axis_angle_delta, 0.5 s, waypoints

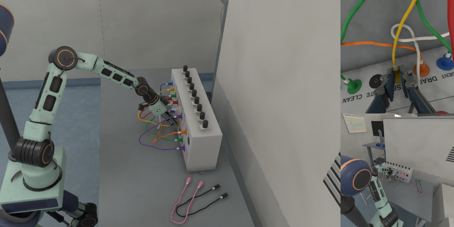R 615 264 929, 57 -1 -82, 2 100 0, 13. Base. Camera 336 -885 1972, 17 75 -64, 98 -18 5

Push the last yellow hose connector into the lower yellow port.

position: -0.2 0.0 0.0; rotation: 0.54 -0.82 0.19 0.2; gripper: 2.8
base: -0.1 0.0 0.0
